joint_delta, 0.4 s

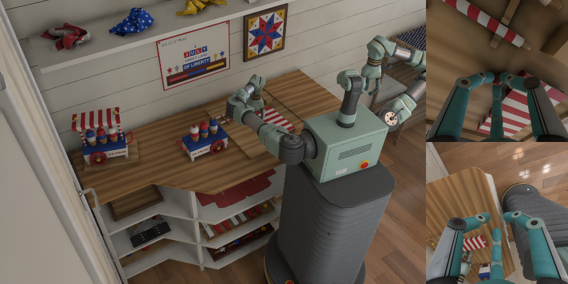R joints 130 71 -95 128 -110 137 48, 305 -336 278, 0 0 -100, -79 62 0, 28, tips 0 -22 147, 19 11 147, -19 11 146. L joints 87 18 -97 69 -119 98 0, 597 107 22, 0 0 -100, 93 -37 0, 13, tips 0 14 146, 13 -7 146, -13 -8 146. Torso joints 320. Base. Camera -891 834 1395, 70 -22 -68, -34 -94 -4

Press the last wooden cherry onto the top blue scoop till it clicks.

R500500500501501500501501t500501500i500500500m501500501 L579552507562524568528487t500489494i485508492m515508491 B500500500
